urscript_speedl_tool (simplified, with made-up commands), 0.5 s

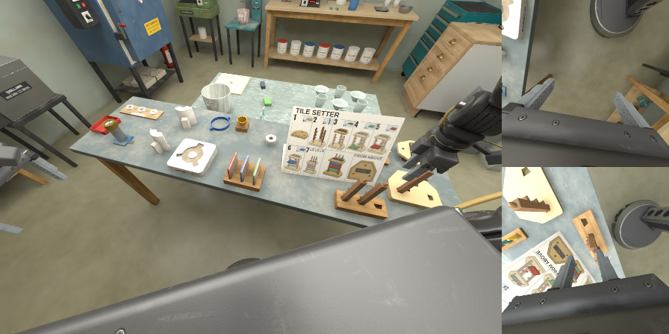R 480 421 287, 1 100 0, -47 1 -88, 40. L -452 327 149, 0 100 0, -10 0 -100, 110. Base. Camera 671, 0 81 58, 100 0 0

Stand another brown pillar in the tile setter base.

right: speedl(in_tool([-0.035, 0.030, 0.072, -0.01, 0.00, -0.37]), a=5)
right: rq_move(163)
left: speedl(in_tool([0.000, 0.000, 0.000, 0.00, 0.00, 0.00]), a=5)
left: rq_move(0)
set_base([0.000, 0.000, 0.000])
